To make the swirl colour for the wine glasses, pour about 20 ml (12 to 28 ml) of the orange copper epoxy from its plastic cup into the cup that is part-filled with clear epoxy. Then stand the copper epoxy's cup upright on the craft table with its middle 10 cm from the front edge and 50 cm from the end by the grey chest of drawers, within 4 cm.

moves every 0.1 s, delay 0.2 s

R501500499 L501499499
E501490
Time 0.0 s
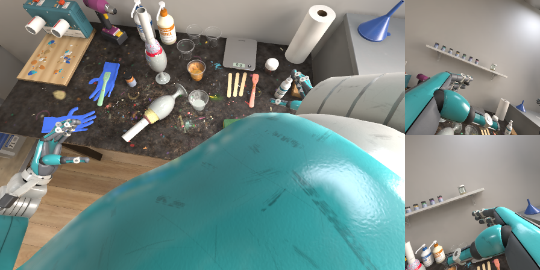C569 R545578309428511568562466571064t510492581i514569582m503570583r492570580l481569568e548565226 L440578278594505533529536411063t510508581i514431582m503430583r492430580l481431568e431565206 E464569

E503465
E506436
E508417
E508419
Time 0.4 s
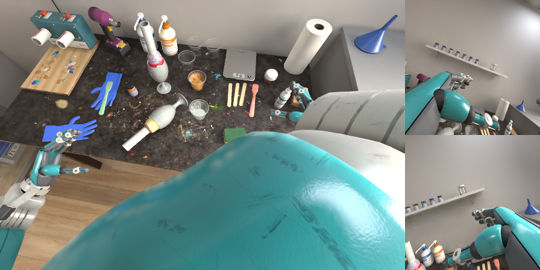C564 R546580307428511569562466570064t510492581i514569582m503570583r492570580l481569568e547566224 L440579276595505532529536411063t510508581i514431582m503430583r492430580l481431568e430566205 E465564

E506443
hold
hold
hold
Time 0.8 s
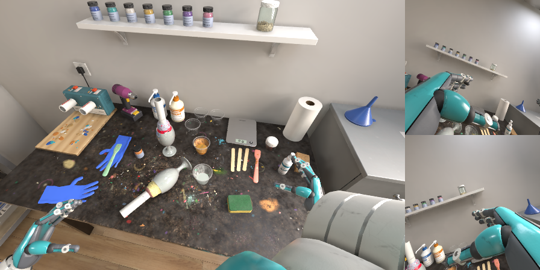C546 R548585301431511571564466569064t510492581i514569582m503570583r492570580l481569568e547572217 L442585273595505529526536410063t510508581i514431582m503430583r492430580l481431568e429572202 E467546

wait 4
Rt500498499i500502499
Rt500493497i500508496m500505498r500503499l500501499
Rt500488493i500514492m500512494r500509496l499505497
Rt500486490i500516489m500514491r500514491l499510492
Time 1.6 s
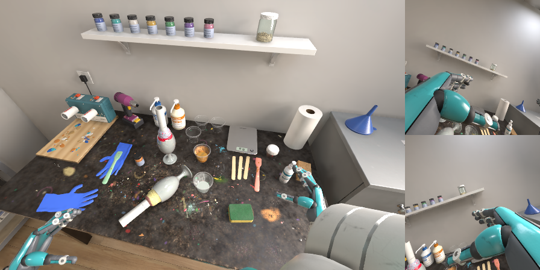C545 R548586300431511571565466568064t510492581i514570582m503570583r492570580l481569568e547573217 L442585273596505529526536410063t510508581i514431582m503430583r492430580l481431568e429572202 E467545

Rt500489491m500513490r500514490l499512490
Rm500508493l499511489
Rr500506495l499506493
Rt500499499
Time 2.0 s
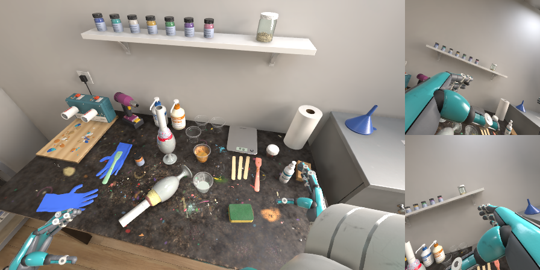C545 R548586300431511571565466568064t510478572i514585572m503583575r492583573l481577561e547573217 L442585273596505529526536410063t510508581i514431582m503430583r492430580l481431568e429572202 E467545

hold
R501503500l500501499e505501500 L501503500e498502501
R501510500e510505500 L501510500e496507501
R502518499e512511500 L502518499e495513501
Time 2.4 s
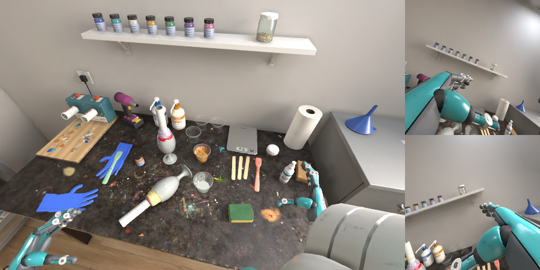C545 R548586300431511571565466568064t510476570i514587570m502588571r492588568l480583555e547573217 L442585273596505529526536410063t510508581i514431582m503430583r492430580l481431568e429572202 E467545

R502524499e511516501 L502524499e496518502
R501527499e509518502 L501527499e498521503
R501524500e507518502 L501523500e498520502
R501521500e506517501 L501520500e497518501
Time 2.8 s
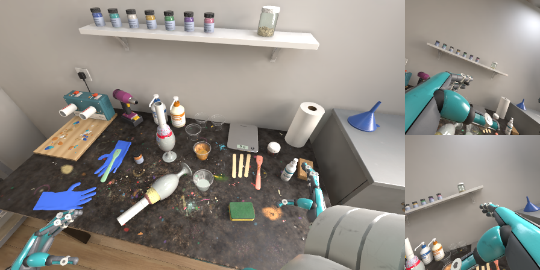C545 R548587300431511571565466568064t510476570i514587570m502588571r492588568l479583554e551570217 L442586273596505529526536410063t510508581i514431582m503430583r492430580l481431568e428571203 E467545

R501520499e507517501 L501520499e497518501
R501520499e507516501 L501521499e497518500
R501518499e508515501 L501517499e496517499
R501512499e508512500 L501511499e495513498
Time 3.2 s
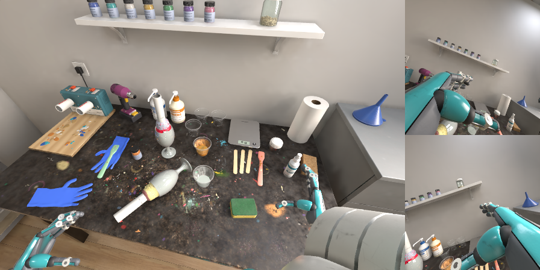C545 R548588300431511571565466568064t510476570i514587570m502588571r492588568l479583554e555569217 L442587272596505529526536410063t510508581i514431582m503430583r492430580l481431568e427570203 E467545

Re506505500
hold
hold
hold
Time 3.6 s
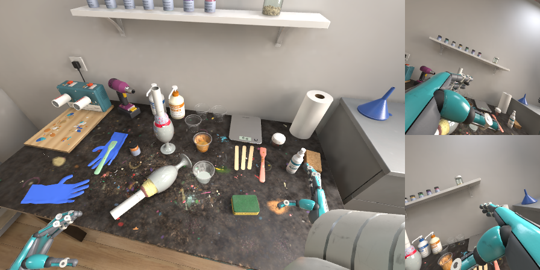C545 R549586300431512571565466568064t510476570i514587570m502588571r492588568l479583554e558566216 L443585272596505529526536410063t510508581i514431582m503430583r492430580l481431568e426568202 E467545

hold
R497498512499497501500
R492495526498494501500
R487493537497491501500
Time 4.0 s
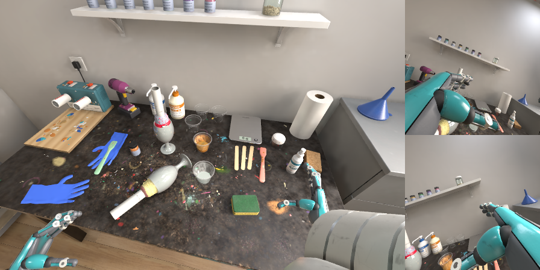C545 R549586300430512571564466569064t510476570i514587570m502588571r492588568l479583554e558566217 L443585272596505529526536410063t510508581i514431582m503430583r492430580l481431568e426568202 E467545

R485491544497489502500
R484489547496489502500
R484488548496490502500
R483487547496491502500
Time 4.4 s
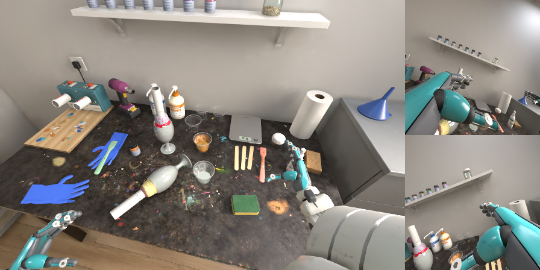C545 R542582316421512560555471578064t510476570i514587570m502588571r492588568l479583554e565570229 L443585272596505529526536410063t510508581i514431582m503430583r492430580l481431568e426568202 E467545

R483486547496491502500
R483484547496492502500
R483483546495493502500
R483481545495494501500
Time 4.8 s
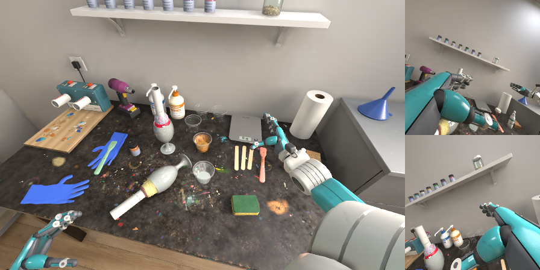C545 R534576339412513546543478588064t510476570i514587570m502588571r492588568l479583554e572569257 L443585272596505529526536410063t510508581i514431582m503430583r492430580l481431568e426568201 E467545

R483480544495495501500
R485479540495497501500
R487479536496498501500
R489479531496500501500
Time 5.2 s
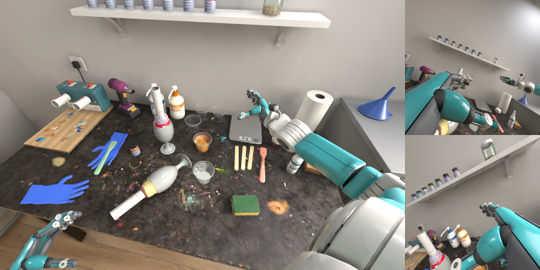C545 R527570356409515539537485592064t510476570i514587570m502588571r492588568l479583554e571562274 L443585272596505529526536410063t510508581i514431582m503430583r492430580l481431568e426568201 E467545

R491480527496501501500
R491482523496501501500
R491482522497501501500
R490480522496502501500
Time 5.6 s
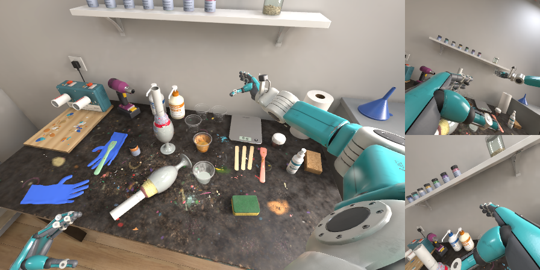C545 R523562369409516538537492593064t510476570i514587570m502588571r492588568l479583554e566551288 L443585271596505529526536410063t510508581i514431582m503430583r492430580l481431568e426568201 E467545

R490477523496503500500
R491477521496504500500
R492478517497505500500
R495484509498504500500
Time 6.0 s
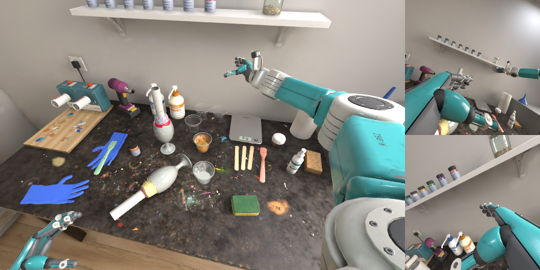C545 R520554380410517540540498591064t510476570i514587570m502588571r492588568l479583554e558542297 L443585271596505529526536410063t510508581i514431582m503430583r492430580l481431568e426568201 E467545

hold
R500498498
hold
hold
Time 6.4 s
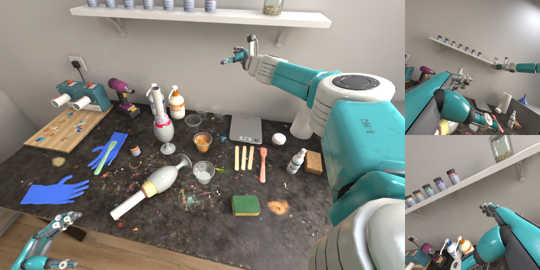C545 R518549384412518544544500590064t510476570i514587570m502588571r492588568l479583554e553536301 L443585271596505529526536410063t510508581i514431582m503430583r492430580l481431568e426568201 E467545

R499500497 L500500499
R499502497 L500502499
R500506497e497506501 L500505499e499506503
R500509497e497510502 L500509498e498510502
R500512497e498514502 L500513498e498513502
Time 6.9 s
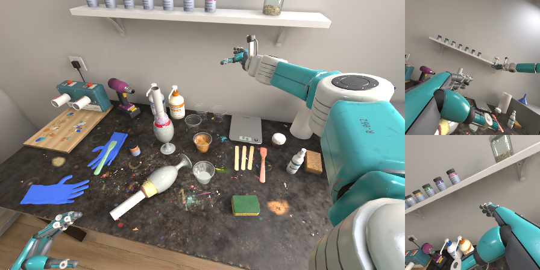C545 R518549384412518543544500590064t510476570i514587570m502588571r492588568l479583554e553536301 L443586271596505529526536410063t510508581i514431582m503430583r492430580l481431568e426568201 E467545

R499515497e498517502 L500516498e499516502
R499519498e497520502 L500518499e499519502
R500522498e497522502 L500521499e499522503
R500524498e498524502 L500524499e500523504
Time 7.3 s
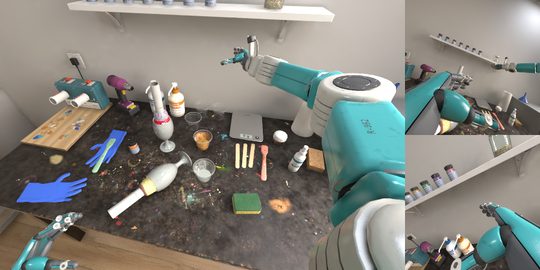C545 R518549384412518543544500590064t510476570i514587570m502588571r492588568l479583554e553536301 L443586271596505529526536410063t510508581i514431582m503430583r492430580l481431568e426568201 E467545

R500526497e498525501 L500526498e501524504
R500523497e498523501 L500523498e500522503
R500521497e498522501 L501521498e499521502
R500520497e498521502 L501520499e499521502
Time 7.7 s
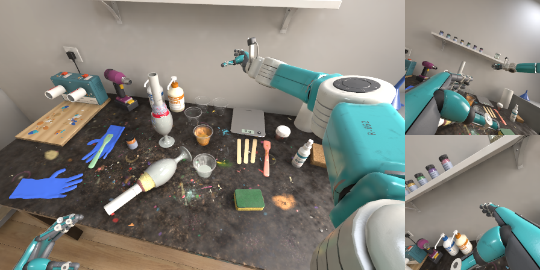C545 R519550383412518543544500590064t510476570i514587570m502588571r492588568l479583554e554537300 L443587271596505529526536410063t510508581i514431582m503430583r492430580l481431568e426568201 E467545

R500520497e498521502 L500521499e499521502
R499520498e498522502 L500521498e499521502
R499519498e498521502 L500520498e499521501
R500520497e499522502 L500520499e499521501
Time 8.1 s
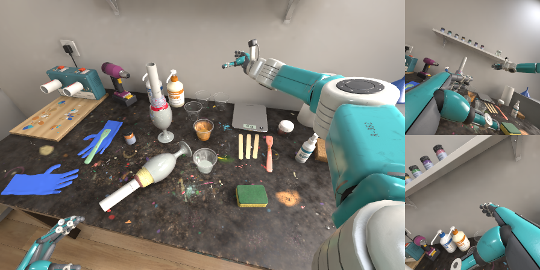C545 R519551382412518543544500590064t510476570i514587570m502588571r492588568l479583554e555537300 L444587270596505529526536410063t510508581i514431582m503430583r492430580l481431568e426568200 E467545

R500521497e499523501 L500521499e499522502
R500521498e498522502 L500521498e499522502
R500520498500500499500e498521502 L500520498e499521501
R500520497e499522502 L500521499e499521502
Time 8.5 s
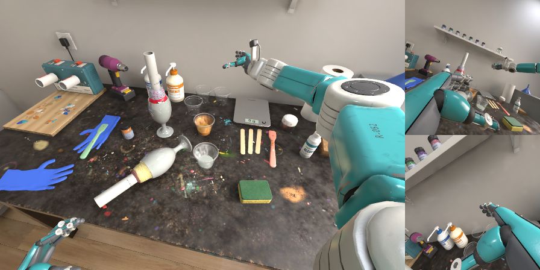C545 R520551382412518543544500590064t510476570i514587570m502588571r492588568l479583554e556537299 L444587269596505529526536410063t510508581i514431582m503430583r492430580l481431568e426568199 E467545

R500521497e499522502 L501521499e499521502
R499520498e498521502 L501520499e499521502
R499519498e498521502 L500519499e499521501
R500519498e499521502 L499519498e498521501
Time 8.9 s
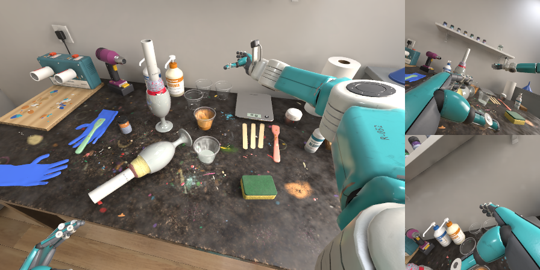C545 R520551381412519543544500590064t510476570i514587570m502588571r492588568l479583554e557537298 L445587268596505529526536410063t510508581i514431582m503430583r492430580l481431568e426567199 E467545

R500521498e499523502 L500521498e498522501
R500523497e499524502 L500523499e499523502
R500522497e499523502 L500522499e499522502
R500520498e499522502 L500520499e499521502
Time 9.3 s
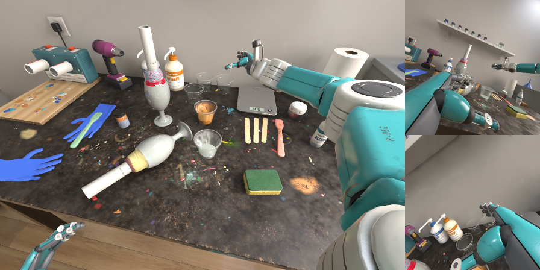C545 R521550380412519543544500590064t510476570i514587570m502588571r492588568l479583554e558537297 L446587267596505529526536410063t510508581i514431582m503430583r492430580l481431568e426567197 E467545

R499520498e499522502 L501521499e499521502
R499520498e499522502 L501521498e499521502
R500519498e499521502 L500519498e498520501
R500520498e499522502 L500519499e498521501
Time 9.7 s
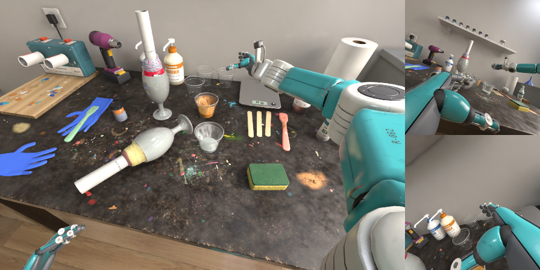C545 R522551379412519543544500590064t510476570i514587570m502588571r492588568l479583554e559537296 L447587266596505529526536410063t510508581i514431582m503430583r492430580l481431568e427567196 E467545

R500521498e499523502 L500521499e498522502
R500523498e499524502 L500523499e499523502
R500522497e500523502 L500522499e499522502
R499520497e500522502 L500520499e498521501
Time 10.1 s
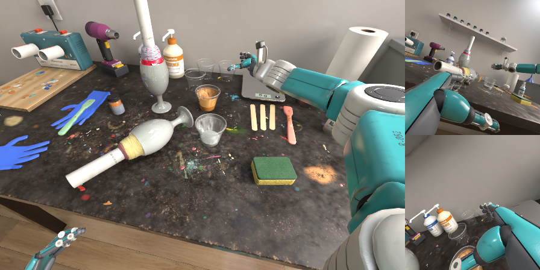C545 R523550377412519543544500590064t510476570i514587570m502588571r492588568l479583554e561537295 L448587264596505529526536410063t510508581i514431582m503430583r492430580l481431568e427566195 E467545

R499519498e499522502 L500520499e498521501
R500521498e499523502 L500521499e499522502
R500520498e499523502 L500521499e499521502
R500520498e500522502 L500520498e498520501
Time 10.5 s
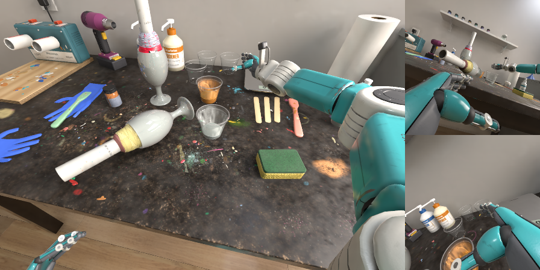C545 R524550376412519543544500590064t510476570i514587570m502588571r492588568l479583554e563539294 L449587263596505529526536410063t510508581i514431582m503430583r492430580l481431568e427567193 E467545

R499520498e500522502 L500520499e498521501
R499519497e500522502 L500520499e498521501
R500518497e500521501 L500518499e497520501
R500515498e500519502 L500515499e496518500
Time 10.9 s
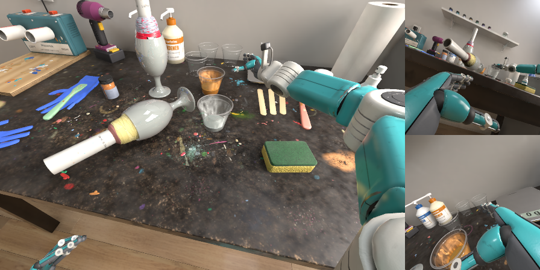C545 R525550374412519543544500590064t510476570i514587570m502588571r492588568l479583554e564538292 L449586261596505529526536410063t510508581i514431582m503430583r492430580l481431568e428565192 E467545

R500512498e500515502 L501512499e497515500
R500508498e499511501 L500509498e498510501
R500504498e498507502 L500505498e499506501
hold
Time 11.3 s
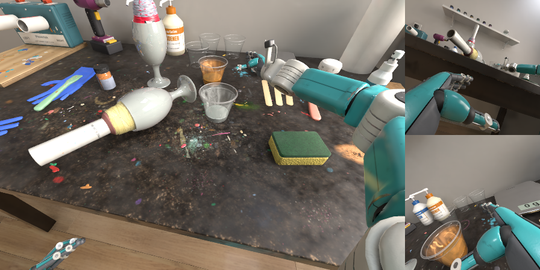C545 R526548372412519543544500590064t510476570i514587570m502588571r492588568l479583554e567537290 L451584260596505529526536410063t510508581i514431582m503430583r492430580l481431568e427564190 E467545

hold
hold
R495508501500498499500t500504504i500495504m500495504r500495504l501496505
R490517504499497498500
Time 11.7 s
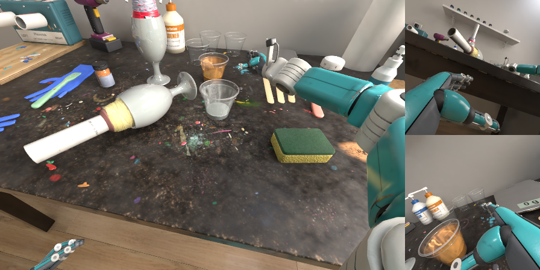C545 R526547372412519543544500590064t510476570i514587570m502588571r492588568l479583554e567537290 L451584259596505529526536410063t510508581i514431582m503430583r492430580l481431568e427563189 E467545

R485522506498497497500i500495504m500495504r500495504l501496505
R480522508498497496500t500502502i500495504m500495504r500495504l501496504
R476516509r500495503
R475508509500499499500
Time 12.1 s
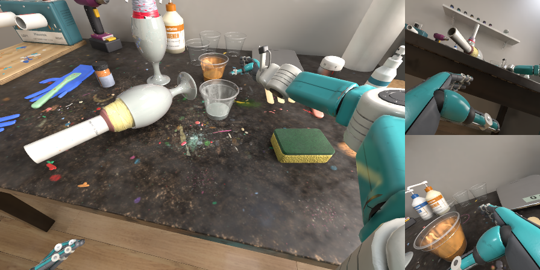C545 R522553374411521540541500591064t510479573i514583574m503583575r492584572l480580559e563537293 L451584259596505529526536410063t510508581i514431582m503430583r492430580l481431568e427563189 E467545

R478504507t500509504i500492503m500496501
R481501506t500501500i500499500m500499500
R486501504t500502501
R490500502
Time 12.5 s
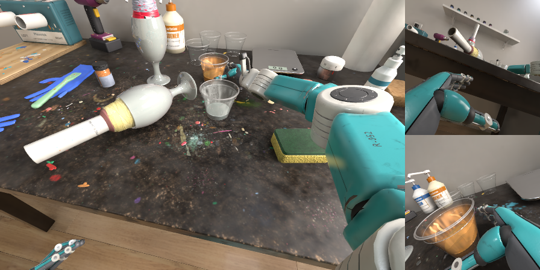C545 R513558378411524538539500592064t510481575i514578577m503579578r492579575l481577561e552539298 L451584259596505529526536410063t510508581i514431582m503430583r492430580l481431568e427563189 E467545

R495499500m500501500
hold
R500499497
hold
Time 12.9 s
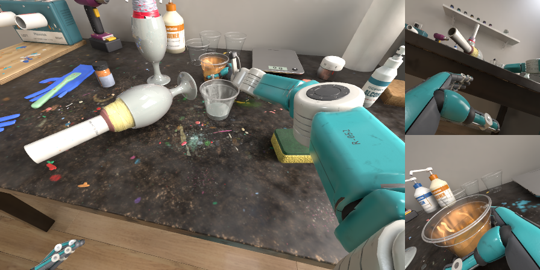C545 R508559380411524538539500592064t510484576i514578577m503579578r492579575l481577561e546539300 L451584259596505529526536410063t510508581i514431582m503430583r492430580l481431568e427563189 E467545

hold
Rt500504503i500495503m500495503r500496503l500495504
hold
Rt500504502m500495503r500496503
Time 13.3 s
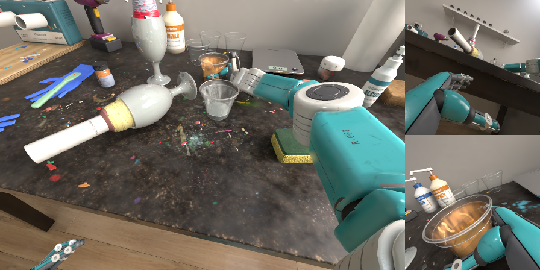C545 R508558380411524538539500592064t510484576i514578577m503579578r492579575l481577561e546539300 L451584259596505529526536410063t510508581i514431582m503430583r492430580l481431568e427563189 E467545

Rt500503501i500495503m500495503r500495503l500495503
Rt500503502i500501500m500495503r500495503l500496503
Rt500497498m500495501r500494502l500496503
Rm500494501r500494501
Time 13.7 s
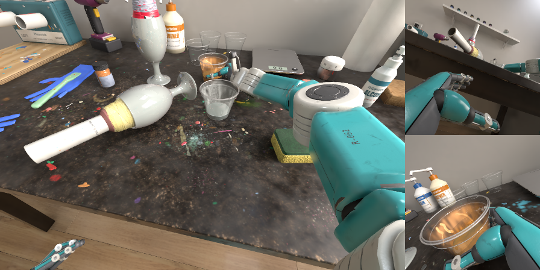C545 R508558380411524538539500592064t510488579i514573580m503573582r492573579l481570566e546539300 L451584259596505529526536410063t510508581i514431582m503430583r492430580l481431568e427563189 E467545

Rm500495500r500494500l501497502
Rm500495500r500495500l501497502
Rm500495500r500495500l500496502
Rt500499500m500495500r500495500l500496502
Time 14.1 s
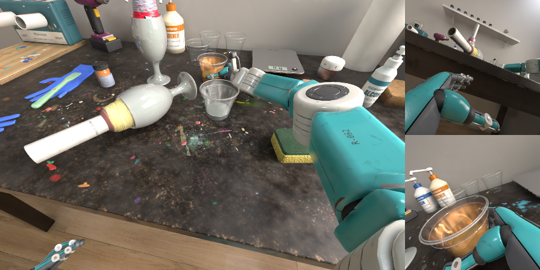C545 R508558380411524538539500592064t510485577i514575579m503566583r492566580l482567569e546539300 L451584259596505529526536410063t510508581i514431582m503430583r492430580l481431568e427563189 E467545

Rt500498499m500495500r500495500
Rt501500500i500496502m500499500r500501500l500499500
Rt501507503i500493503r500501500
Rt501513505i500491503m500499500
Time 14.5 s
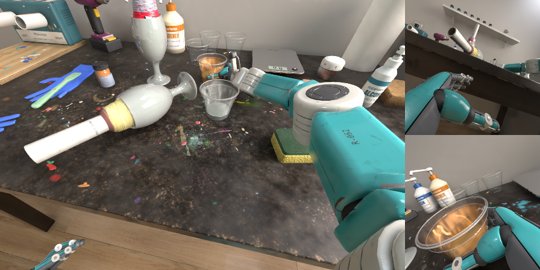C545 R508558380411524538539500592064t510482576i514575579m503562583r492561580l482563571e546539300 L451584259596505529526536410063t510508581i514431582m503430583r492430580l481431568e427563189 E467545

Rt500511505i500493502m500497500
Rt499508503m500495500
Ri500496501m500492500r500499500
Ri500496501l500501500
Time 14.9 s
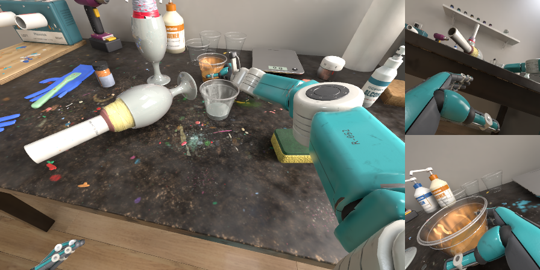C545 R508559380411524538539500592064t510488579i514568582m503564583r492563580l482561571e546539300 L451584259596505529526536410063t510508581i514431582m503430583r492430580l481431568e427563189 E467545

Rt500504501i500495502m500492500r500498500
Rt499512503i500488501m500485498r500491500l500493501
hold
Rr500494500
